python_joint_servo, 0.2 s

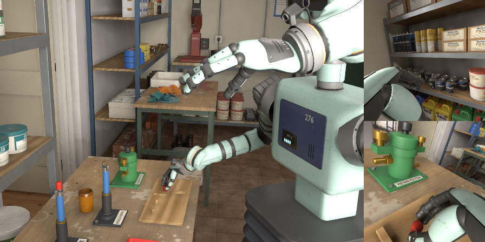R joints -31 41 7 110 16 -71 140, 251 -561 30, 49 -4 -87, -7 -100 0, 22, tips 13 21 104, 20 56 105, 5 55 105. L joints 16 123 14 113 107 -45 97, 464 306 610, 53 -52 -68, -83 -47 -29, 81, tips 13 10 103, 18 -89 104, 3 -89 105. Torso joints 333. Base. Camera 676 786 719, -32 -90 -29, -94 33 3
right.servo_j([-0.546, 0.717, 0.128, 1.928, 0.274, -1.233, 2.444])
right.gripper.move(0.022)
right.move_thumb(0.013, 0.021, 0.104)
right.move_index(0.020, 0.056, 0.105)
right.move_middle(0.005, 0.055, 0.105)
left.servo_j([0.275, 2.155, 0.238, 1.967, 1.865, -0.777, 1.699])
left.gripper.move(0.081)
left.move_thumb(0.013, 0.010, 0.103)
left.move_index(0.018, -0.089, 0.104)
left.move_middle(0.003, -0.089, 0.105)
torso.move(0.333)
base.move(0.000, 0.000, 0.000)

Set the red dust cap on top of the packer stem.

right.servo_j([-0.544, 0.714, 0.125, 1.922, 0.269, -1.229, 2.443])
right.gripper.move(0.015)
right.move_thumb(0.012, 0.025, 0.104)
right.move_index(0.020, 0.051, 0.105)
right.move_middle(0.005, 0.050, 0.105)
